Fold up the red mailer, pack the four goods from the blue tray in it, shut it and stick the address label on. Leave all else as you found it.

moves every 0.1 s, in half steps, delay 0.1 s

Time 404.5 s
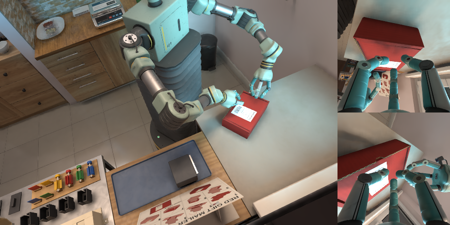C554 R558722412567568528568428514017t500479649i512507647m488507646e477649352 L586723422475583451596527497030t500528649i518489647m482490647e582669518

R414422459t500482498i521512500m479512500 L525422592t500518498i521488500m479488500
R414432463t500477499i524514500m476514500 L519432590t500523499i523487500m476486500
R414440468t500475499i525514500m475514500 L515440589t500525499i524486500m476486500
R411442467t500474500i524514500m476514500 L514442592t500523500i524486500m476486500
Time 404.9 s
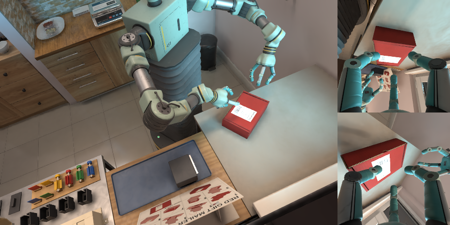C554 R545710406568568528567427514066t500458647i535520647m465520647e465638345 L590711436475583451596527497080t500549647i541476647m459476647e585661531

R423452474t500474500i524514500m476514500 L512450578t500526500i524486500m476486500
R449466483t500473499i524514499m476514499 L505466552i519489499m481489499
R473482494t500483500i518510499m482510499 L500482526t500510500
Rt500492500m490506499 Lt500506499
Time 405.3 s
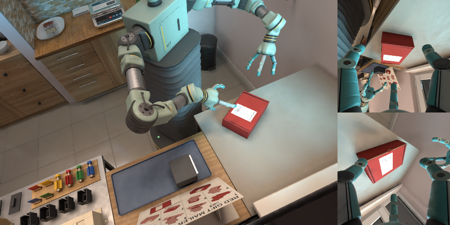C554 R534703402568568528567427514135t500424647i565538647m435537647e452631341 L592704447475583451596527497142t500578647i569460647m431460647e584656543

Rt500495500m497502500 Lt500505499
Rt500497499 Lt500502499
Rt500499499
R496498502t500501500
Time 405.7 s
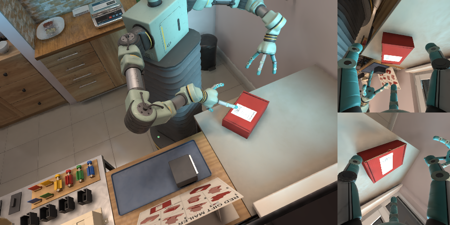C554 R534703402567568528568428514142t500417646i572541646m429541647e450630341 L592704448474583451596528497142t500582646i571459646m429459646e584655544

hold
R496498500
R496498500 L498498501
hold
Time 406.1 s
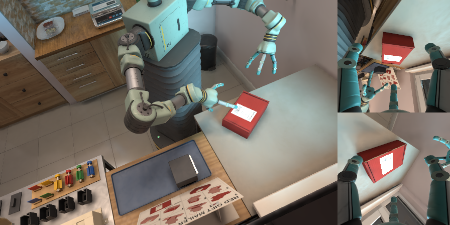C554 R534703402568568528568427514142t500418647i571541647m429541647e450630341 L592704448474583451596527497142t500582646i571459646m429459646e584655544

hold
hold
hold
hold
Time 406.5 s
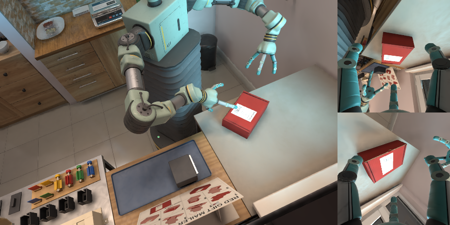C554 R534703402567568528568428514142t500418647i571541647m429541647e450630341 L592704448474583451596528497142t500582646i571459646m429459646e584655544

hold
hold
hold
hold
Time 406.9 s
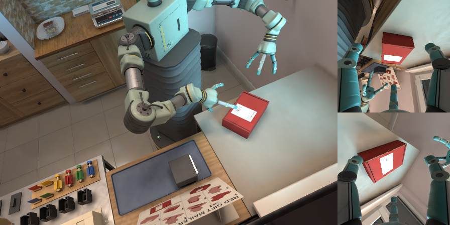C554 R534703402567568528568428514142t500418647i571541647m429541647e450630341 L592704448474583451596528497142t500582646i571459646m429459646e584655544

done
